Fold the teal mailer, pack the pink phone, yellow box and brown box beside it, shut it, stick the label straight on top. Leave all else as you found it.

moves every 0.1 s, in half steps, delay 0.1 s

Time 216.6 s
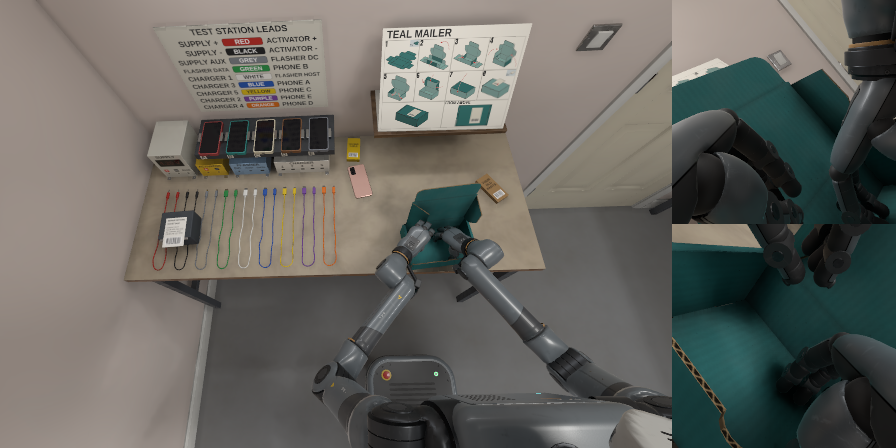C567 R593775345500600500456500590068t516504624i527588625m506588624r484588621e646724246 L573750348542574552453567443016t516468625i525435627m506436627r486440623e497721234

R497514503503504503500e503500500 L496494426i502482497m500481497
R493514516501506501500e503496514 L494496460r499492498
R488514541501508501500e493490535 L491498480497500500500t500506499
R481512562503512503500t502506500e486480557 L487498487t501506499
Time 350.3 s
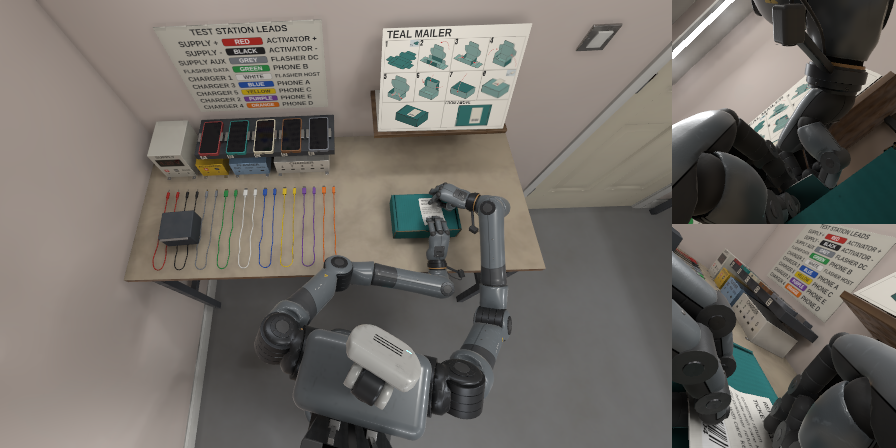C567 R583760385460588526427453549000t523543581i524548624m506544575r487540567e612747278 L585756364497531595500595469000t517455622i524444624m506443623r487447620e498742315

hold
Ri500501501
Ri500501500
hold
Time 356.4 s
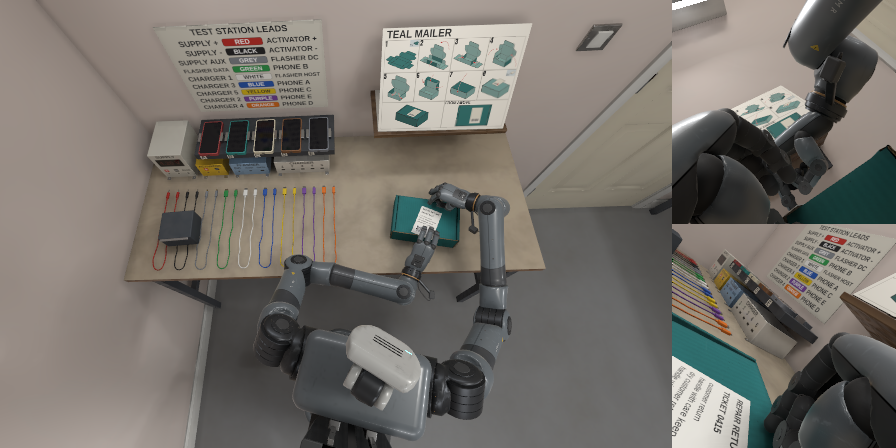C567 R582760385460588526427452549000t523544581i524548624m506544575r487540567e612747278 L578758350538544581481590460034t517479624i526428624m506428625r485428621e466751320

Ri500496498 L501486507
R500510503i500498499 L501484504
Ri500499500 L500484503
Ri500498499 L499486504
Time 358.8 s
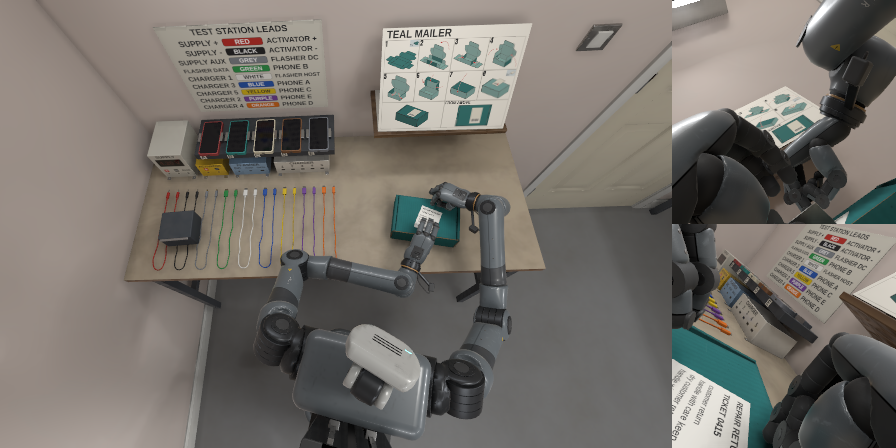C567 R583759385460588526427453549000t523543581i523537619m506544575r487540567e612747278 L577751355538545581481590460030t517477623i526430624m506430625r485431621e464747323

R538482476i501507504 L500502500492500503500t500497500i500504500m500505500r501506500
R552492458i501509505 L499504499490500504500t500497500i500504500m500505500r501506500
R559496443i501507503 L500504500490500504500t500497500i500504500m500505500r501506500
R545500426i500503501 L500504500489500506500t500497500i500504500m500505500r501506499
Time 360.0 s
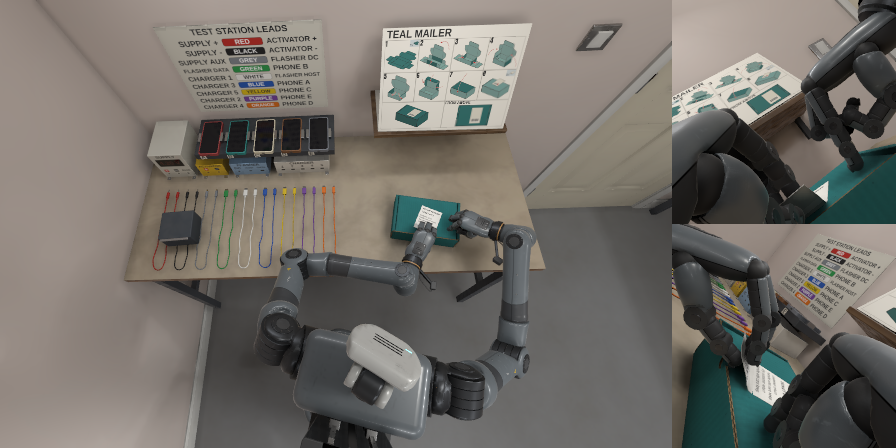C567 R597760359461588526426453549000t523544581i524548624m506544575r487540567e622753254 L577755355533564570472577442001t517464623i524446625m506448625r487448621e464747323

R499506499 Lt500499500i500501500r500502500
Lt501495498i500502498m500503498r500505500
Lt501490497i500505498m500504498
Ri500498499 Lt502487495i500506497m500505497r500503499
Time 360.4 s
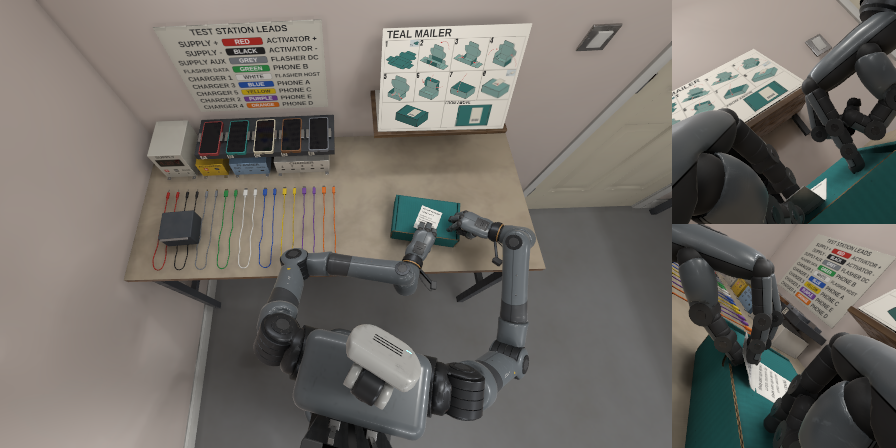C567 R597760359461588526426453548000t523544581i524548624m506544575r487540567e621753254 L577755355532565569471576441000t517463624i524448624m506449625r487450622e464747323

Lm500504498r500503498
L497500500i500505498m500505498r500504498
R500506500i500499500 Lr500503499
Ri500501500 Lt501488496
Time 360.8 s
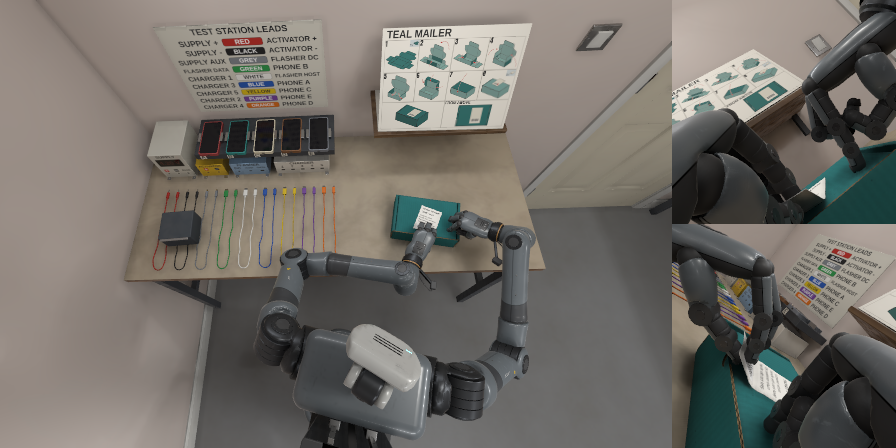C567 R597760359461588526426453548000t523543581i523547624m506544575r487540567e621753254 L576755355532565569471576441000t517462623i524449623m506449624r487450621e464747323

Ri500499500 L499500501i500504499m500504498
Lr500503498
hold
Ri500498499 L499496501
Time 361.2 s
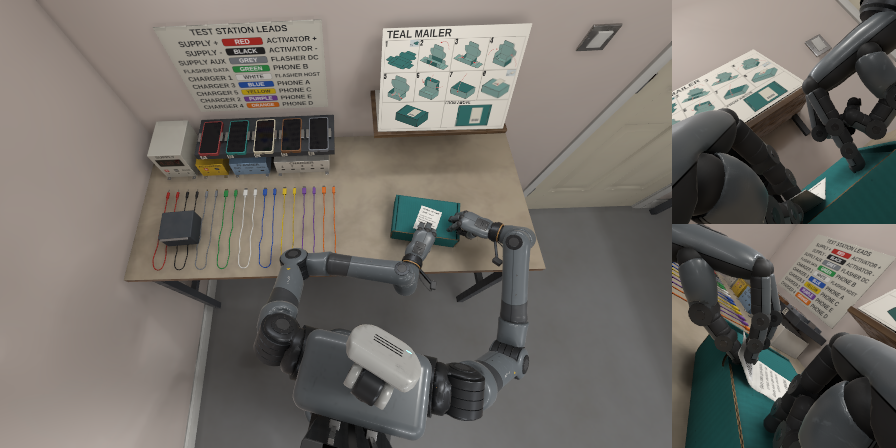C567 R597760359461588526426453548000t523544581i524548624m506544575r487540567e621753254 L576755355532565569471576441000t517462623i524450624m506449625r487450621e464747323

L499488504501500499500
Ri500497499 L500484506503500497500
L501482507506498497500
L503480508506498497500
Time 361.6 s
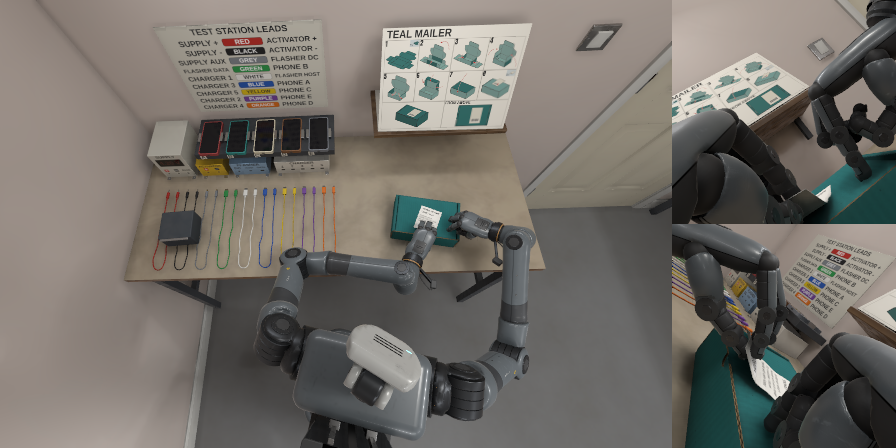C567 R597760359461588526426453548000t523544581i524548624m506544575r487540567e621753254 L577753355533564569472577443000t517462623i524450624m506449625r487450621e464746324

Ri500497499 L503480508506500497500
Ri500497499 L504480507506500497500t502491497r500500501
Ri500497499 L506478508506500497500t502493498m500502499r500499501
Ri500497499 L504482507t502495499i500503499
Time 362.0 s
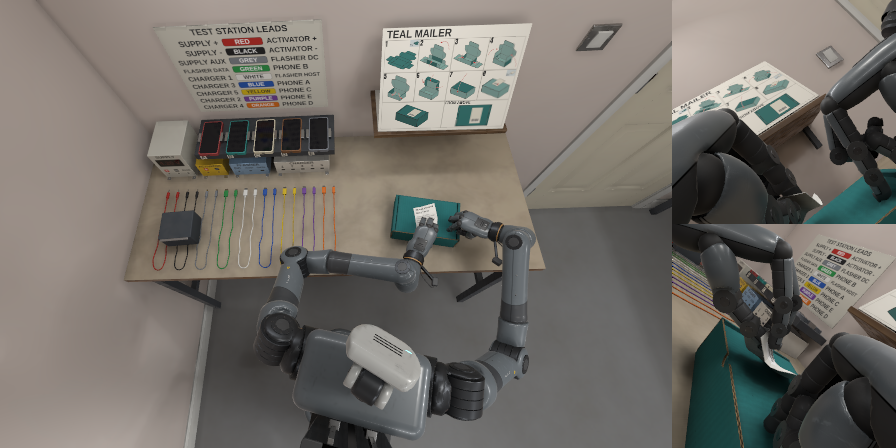C567 R597760359461588526426453548000t523544581i524547624m506544575r487540567e621753254 L577748357534560572474580446000t516459622i524449624m506451624r487452620e464745325

L501490504501500499500r500501500
hold
Lt501494498i500504498m500501500
Ri500497499
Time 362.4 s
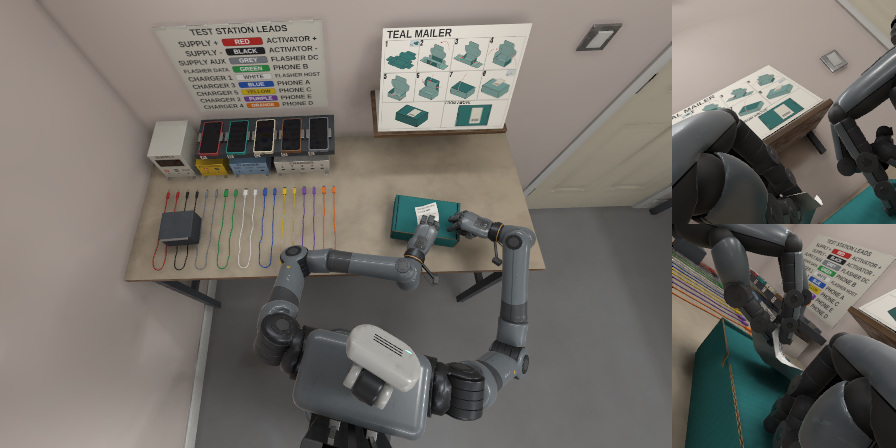C567 R597760359461588526426453548000t523544581i524547624m506544575r487540567e621753254 L577746358534559573475581447000t517460623i524449624m506451624r487453621e465744325

R503498500 L501492501504502504500m500502499r500501500
R507482501i500496499 L504474504511506508500e497474517
R514468503 L506464506516506513500t502494498
R518462504i500499500 L507466507516502513500i500505498
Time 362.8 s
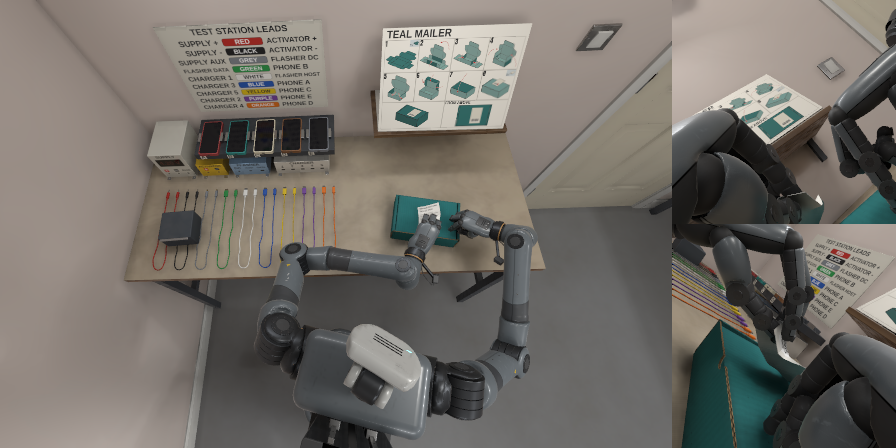C567 R598758359461588526426453549000t523544581i523545623m506544575r487540567e622753254 L578743358534556575470583452000t517459623i524449624m506451624r488454621e464742327

R523466508 L509474503513498510500t502493497
R527470512i500502501 L511480503513494507500
R533470515 L511484506513492507500
R540472519 L511486506511492506500
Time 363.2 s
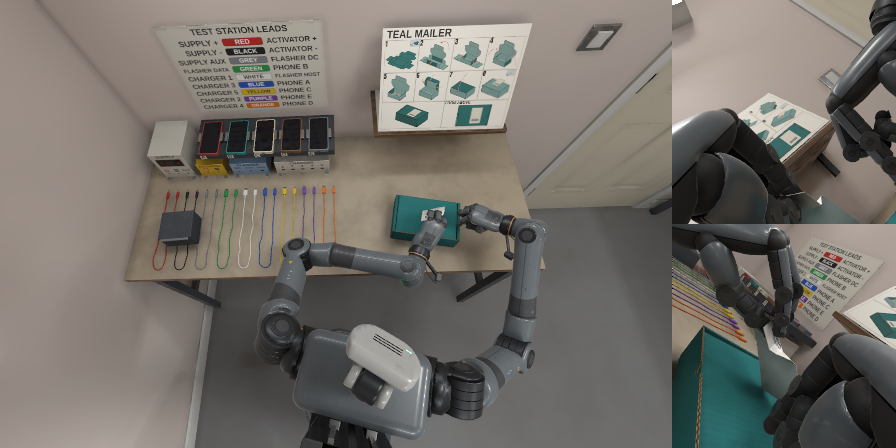C567 R603751361461588525426453549000t523543581i523547624m506544575r487540567e624749258 L580737360528550582465585460000t517459622i524449624m506451624r488454621e467738329

R544476521 L513488501511492506500t502492497i500506498
R548480525 L513494501511490506500
R540486522 L511496500509492506500
R518492510 L506498500t502491497
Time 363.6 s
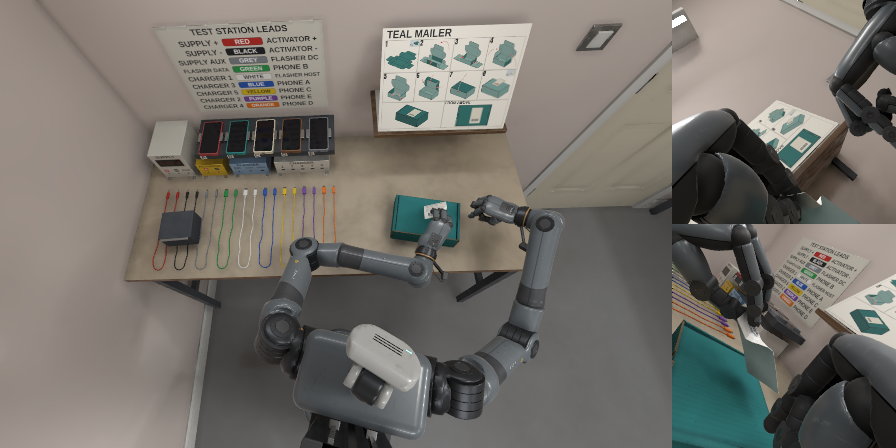C567 R613746366460588525426453548000t523544581i524548624m506544575r487540567e625743265 L582735360520545587464586464000t517460622i524449624m506451624r488454621e473736329

hold
R499498499
hold
hold
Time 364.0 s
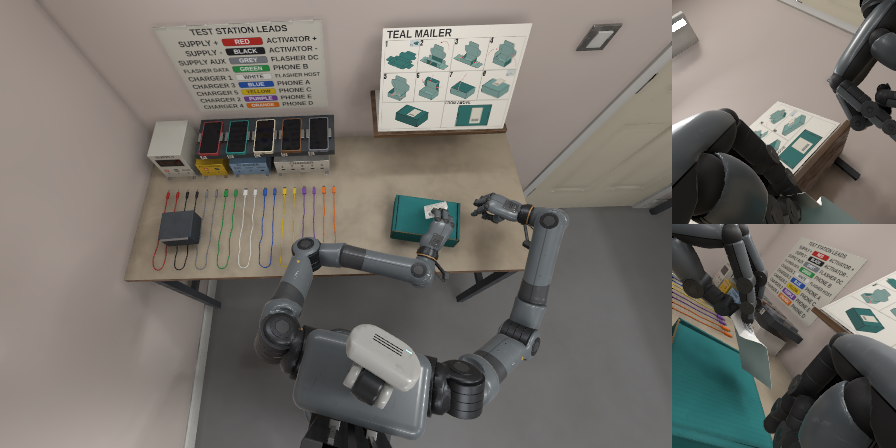C567 R614746366461588525426453548000t523544581i524548624m506544575r487540567e626741267 L583735360519544588463586465000t517459622i524449624m506451624r488454621e475736329

hold
R501502501
hold
L500500500
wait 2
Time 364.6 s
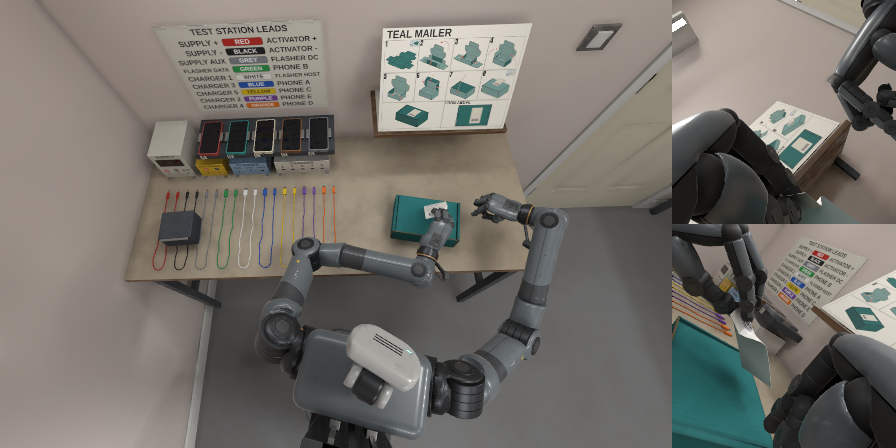C567 R614746367461588525426453548000t523544581i524548624m506544575r487540567e626741267 L583735361519544588463586465000t517459622i524449624m506451624r488454621e475736329

Lm500496501r500497500
Lm500497500
Lm500497500
Lm500497500r500497500
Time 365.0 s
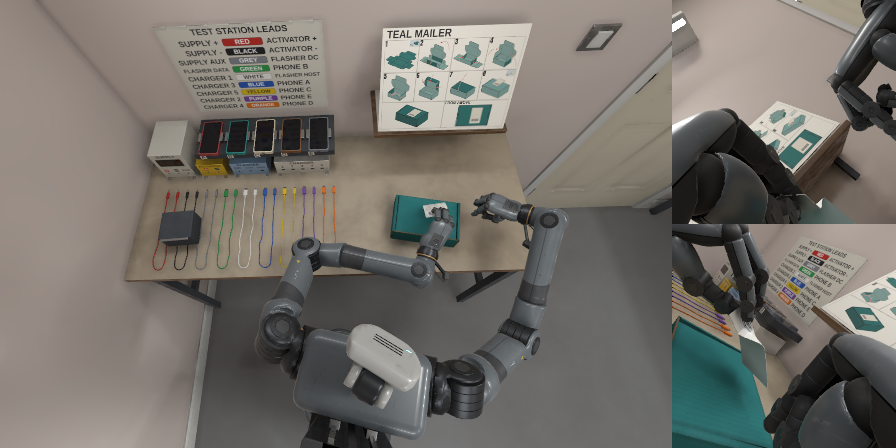C567 R614746367461588525426453548000t523544581i524548624m506544575r487540567e626741267 L583735360519544588463586465000t517459622i524449624m506448624r487451621e475736329

Lt502493498m500495502r500497500
hold
Lm500498501r500497500
hold
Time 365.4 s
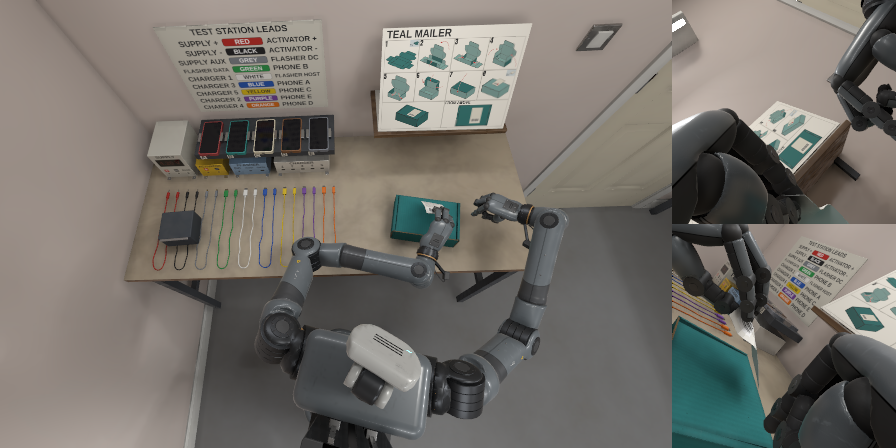C567 R614746367461588525426453549000t523544581i524548624m506544575r487540567e626741267 L583735360519544588463586465000t516459622i524449624m506443626r487448621e475736329

hold
R482502516 L502510510498502487500
R466504531 L502520518497504477500
R461506531 L500526520497504480500
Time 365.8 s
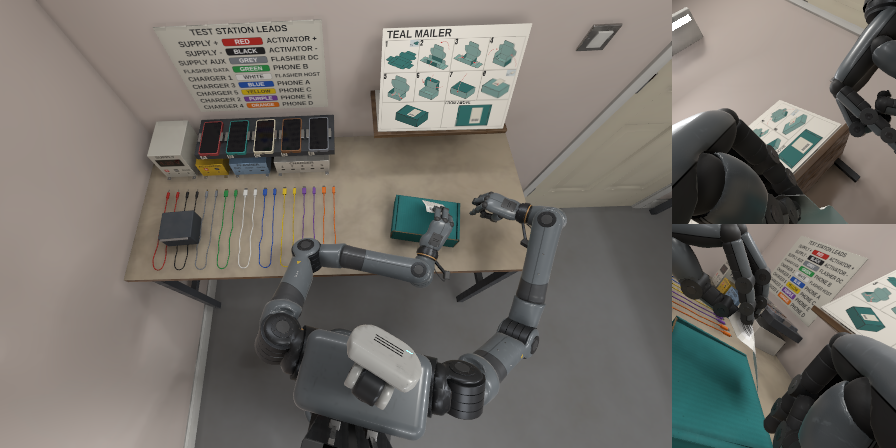C567 R612746369461588525426453549000t523544581i524548624m506544575r487540567e625741268 L583736362523544587468588464000t516459622i524449624m506443626r487447621e474737328

R463506523 L500524514498502487500
R468506513 L500522506
R469506506 L501520499
R472506503 L501518499
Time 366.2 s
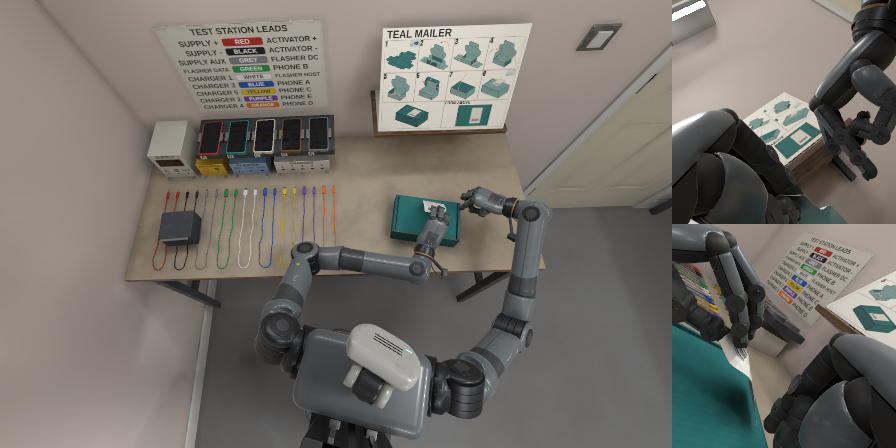C567 R604748373461588525426453548000t523544581i524548624m506544575r487540567e622742271 L583741364527542586475590464000t516459622i524449624m506443626r487447621e473740326

R473506504 L500516497
R475506503 L497512494
R476506504 L497510492
R477506503 L498508490
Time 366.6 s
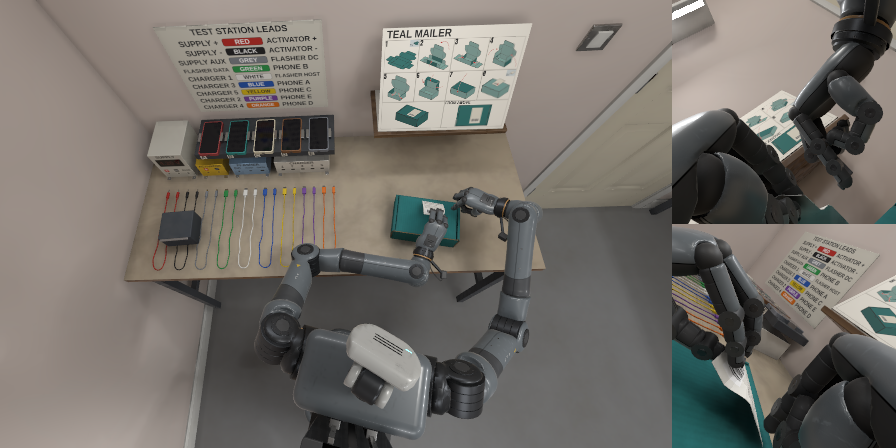C567 R599749374461588525426453549000t523544581i524548624m506544575r487540567e621744271 L583744363527543586475590464000t516459622i524449624m506443626r487447621e473742326

R477506503 L500510489
R477508503 L498516487e501502499
R477508503 L497520489
R479508504 L497522492
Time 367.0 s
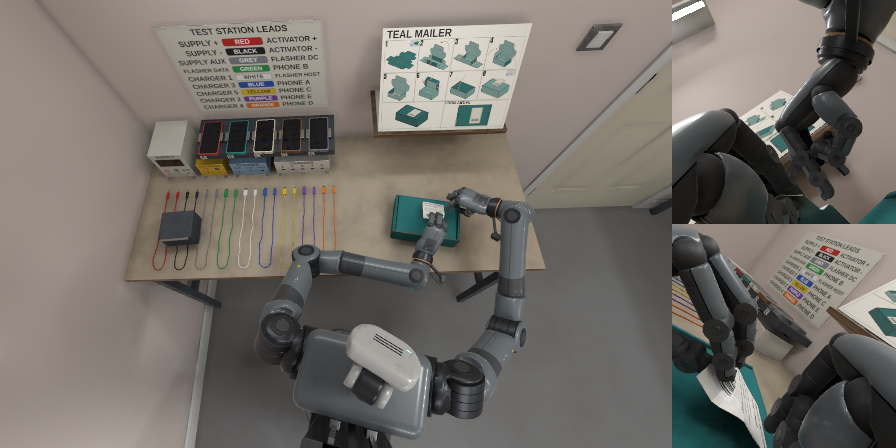C567 R594751375461588525426453549000t523544581i524548624m506544575r487540567e620746271 L583747361527543586475590464000t516459622i524449624m506443626r487447621e473743325

R479508504 L498522490
R479510504 L500520492
R480510503 L499516493
R482510502 L499514496
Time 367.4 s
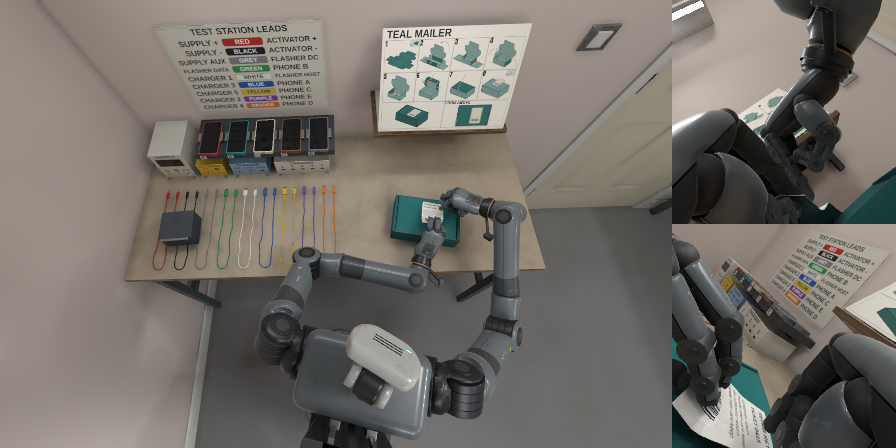C567 R589753376461588525426453549000t523544581i524548624m506544575r487540567e618747271 L583752359527543586475590464000t516459622i524449624m506443626r487447621e473745324

R482510502 L497514497
R482512502 L499512499
R483512503 L499510499
hold
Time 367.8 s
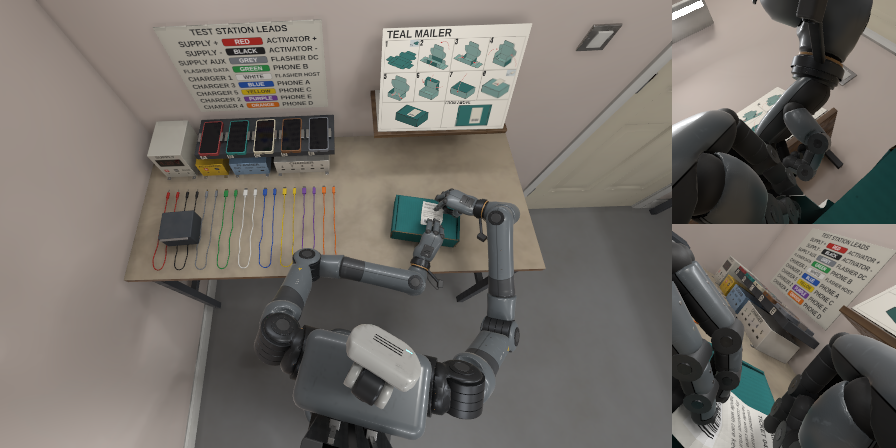C567 R585755376461588525426453549000t523544581i524548624m506544575r487540567e617749271 L583754359527542586475590464000t516459622i524449624m506443626r487447621e473746323

R496502501
R500500500
hold
hold
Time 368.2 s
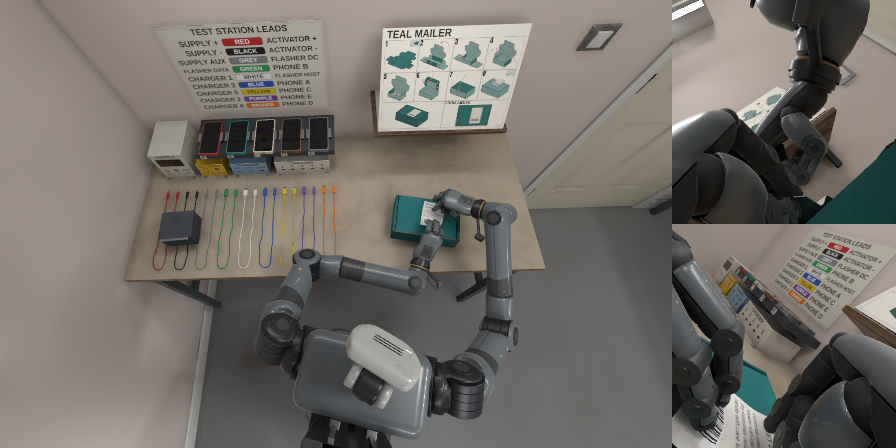C567 R584756377461588525426453549000t523544581i524548624m506544575r487540567e616750271 L582755358527543586475590464000t516459622i524448624m506443626r487447621e473746323

hold
L503496500500496500500
L506490500500494500500
L508490500500492500500
L507494499500490500500
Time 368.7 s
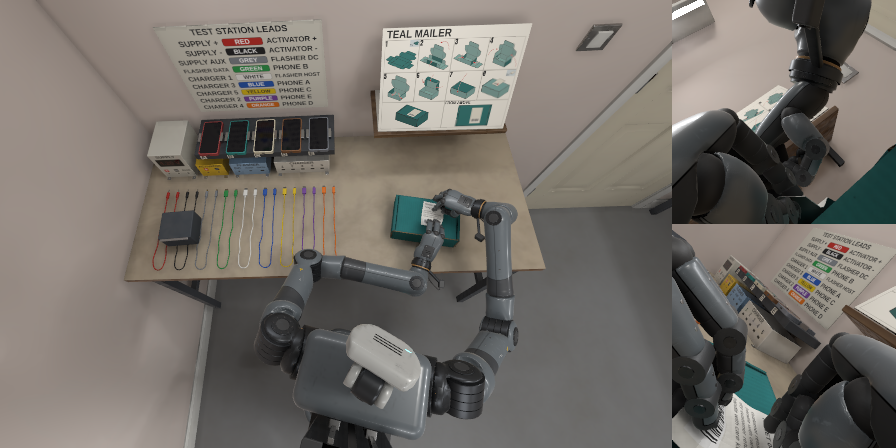C567 R584756377461588525426453549000t523544581i524548624m506544575r487540567e616749271 L583754359525543587476590463000t516459622i524449624m506443626r487447621e475746322

L506498497500490500500
L504502499500492500500
L506506497500492500500
L504510496500492500500
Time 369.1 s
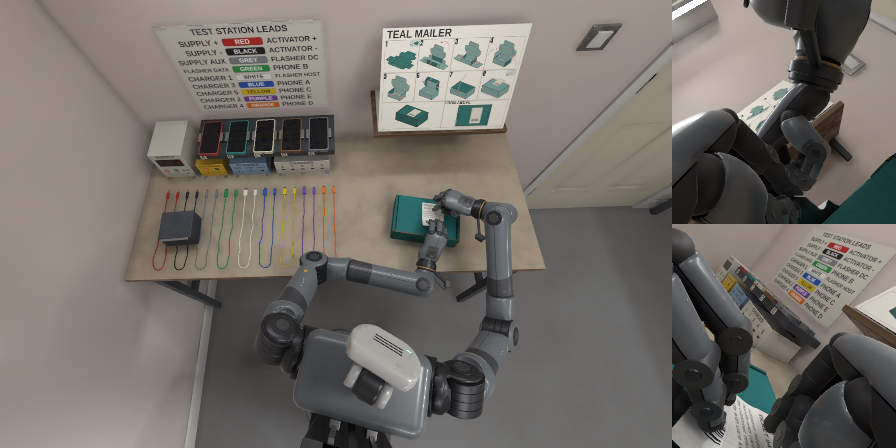C567 R584756377461588525426453549000t523544581i524548624m506544575r487540567e616749271 L584754358519543588478590462000t516459622i524449624m506443626r487447621e479747321

hold
L500504500
hold
hold
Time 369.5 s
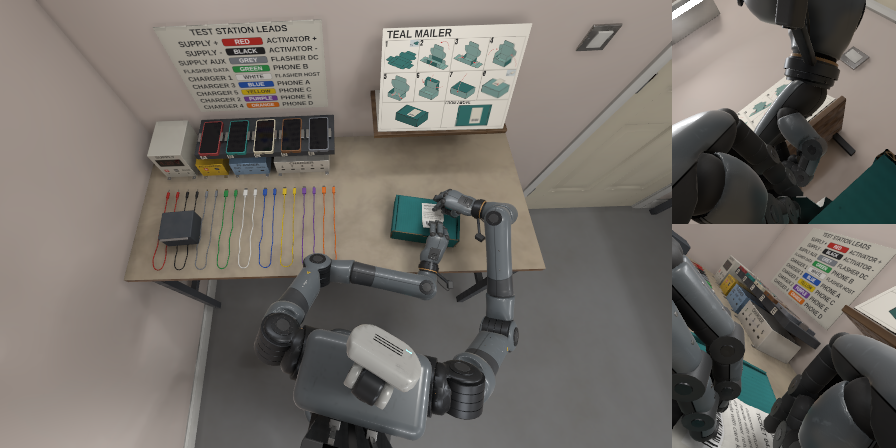C567 R584755376461588526426453548000t523544581i524548624m506544575r487540567e616749271 L585755358516543589480590461000t516458622i524448624m506443626r487447621e481748319

R500504500 L503500500
R500506497
R500510497
R500510500 L501502501
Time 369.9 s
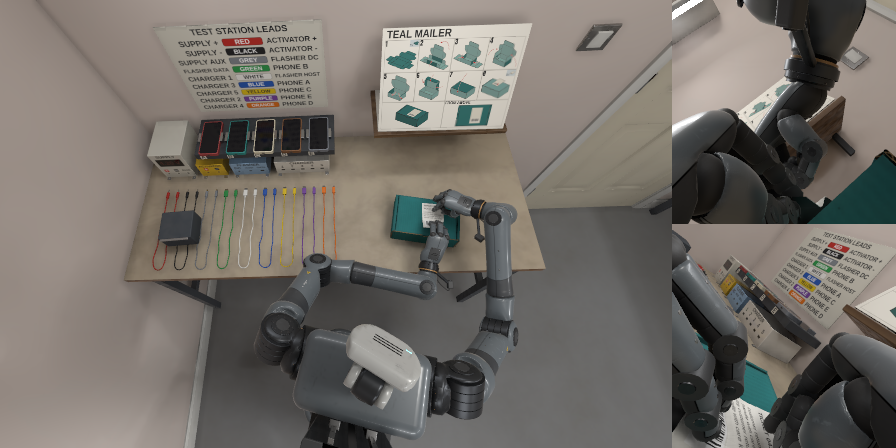C567 R584756376461588525426453548000t523544581i524548624m506544575r487540567e616750271 L585755358516543589480590461000t516458622i524448624m506443626r487447621e482748319

R500512500
R500516500 L501500501
R500518500
R500518500
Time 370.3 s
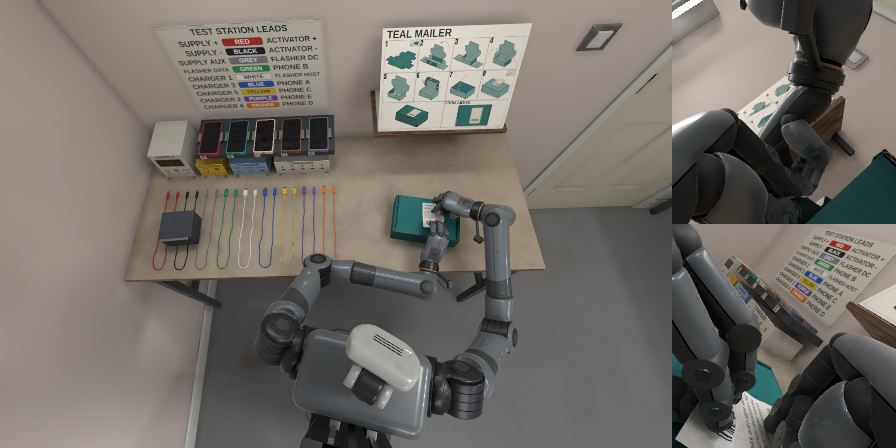C567 R584759376461588525426453548000t523544581i524548624m506544575r487540567e616751270 L585755358516543589480590461000t516458622i524448624m506443626r487447621e482748319

R500514500
hold
R499512501i500498499
hold
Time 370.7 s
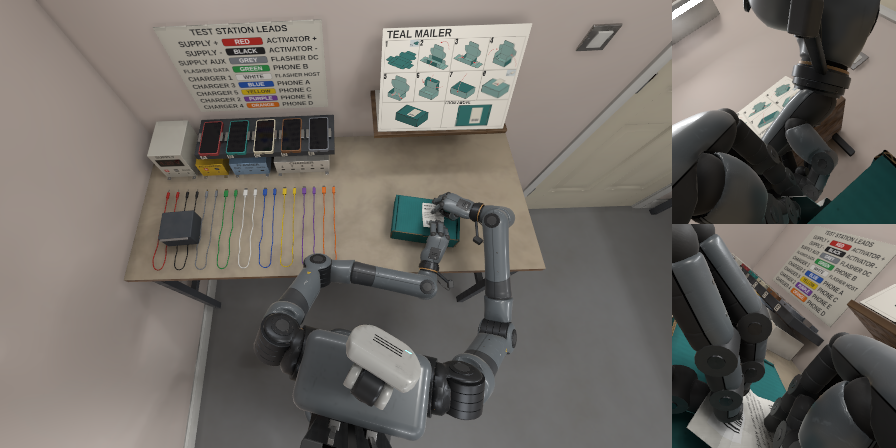C567 R584760376461588526426453548000t523544581i524548624m506544575r487540567e616751270 L585755358516543589480590461000t516459622i524448624m506443626r487447621e482748319

Lt500499500i500497501m500497500r500497500
Ri500497499 Lt500499500
Ri500495498 Lt500499500m500497500
Ri500494498 Li500497501m500497500r500497500
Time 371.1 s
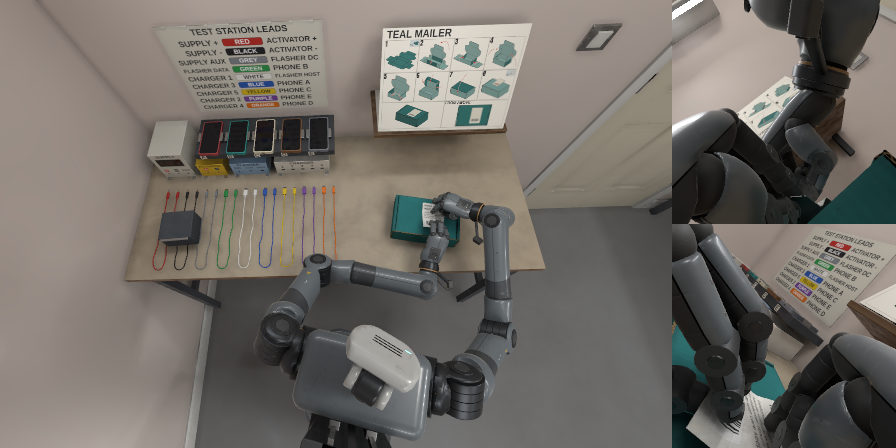C567 R584760376460588526426453548000t523544581i524549624m506544575r487540567e616751270 L585755358516543589480590461000t516459623i524446625m506441626r487445620e482748319

Ri500496499 Lt501500500m500497500
Li500497501m500497500r500497500
Li500497501m500497500r500497500
Lm500497500
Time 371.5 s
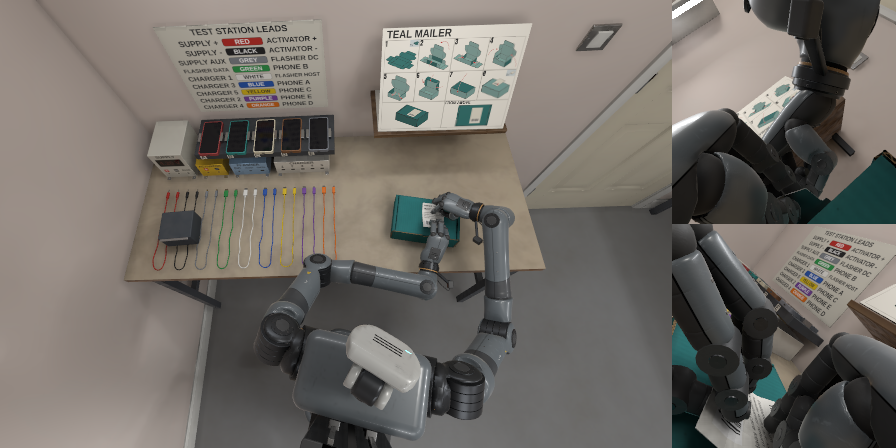C567 R584760376460588526426453548000t523544581i524548624m506544575r487540567e616751270 L585755358516543589480590461002t516459623i524443626m506438626r486442620e482748319

Li500497501m500497500r500497500
Li500497500m500497499r500497500
Li500497500m500497499r500497500
Li500497501m500497500r500497500
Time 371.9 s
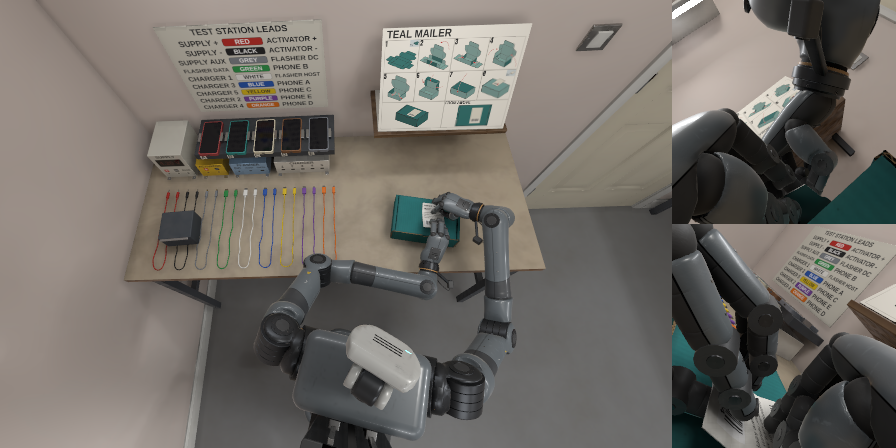C567 R584760376460588526426453548000t523544581i524547624m506544575r487540567e616751270 L585755358516543589480590461006t517459623i525439628m506434625r486438620e482748319

Li500497501m500497500r500496500
L500502500m500497499r500496500
Ri500497499 L500500492i500497500m500497499r500496500
L498500482i500497501m500497500r500496500e501498501
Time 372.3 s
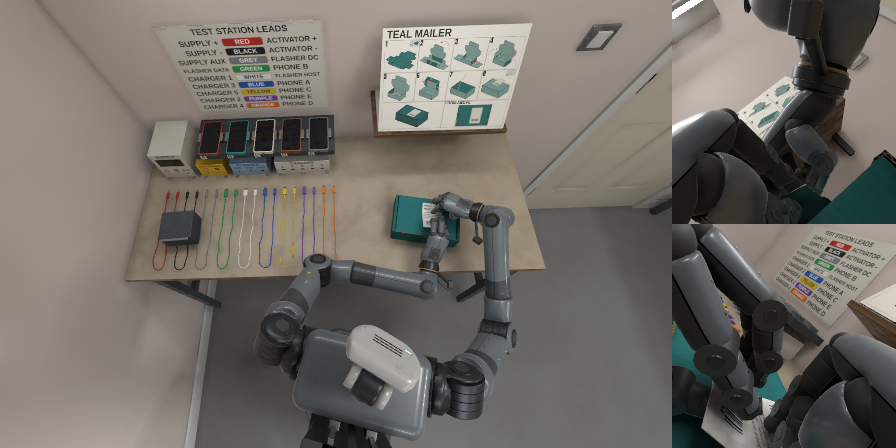C567 R584760376460588526426453548000t523544581i524547624m506544575r487540567e616751270 L585755358516543589480590461008t517459623i525438628m506430625r486434621e482748319

Ri500497499 L498498470500502500500t500499499i500497500m500496500r500495500
Ri500497499 L498494462i500497500m500496500r500495501
L494492455i500497500m500496500r500495501
L490492456m500496500r500495500
